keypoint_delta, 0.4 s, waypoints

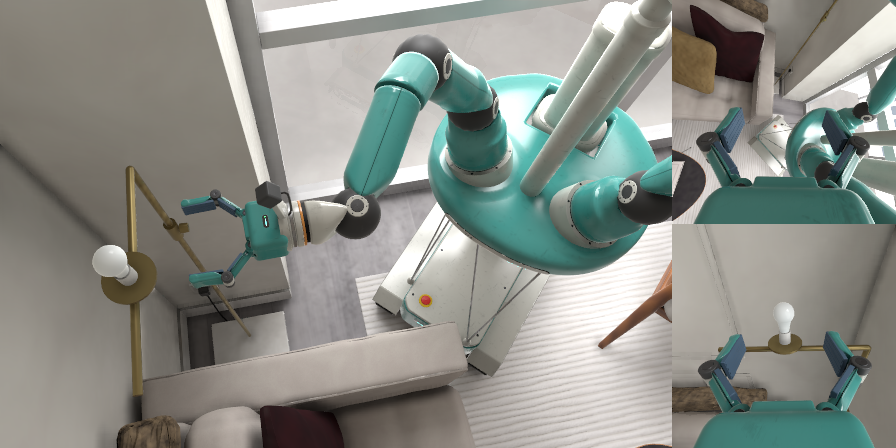R -205 667 266, -98 -4 -21, -21 0 98, 96. L 516 729 173, -80 60 11, -15 -38 91, 96. Camera 2063, -1 91 40, 100 1 0

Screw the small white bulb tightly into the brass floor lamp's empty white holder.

R499498499500500501501500501 L500500500
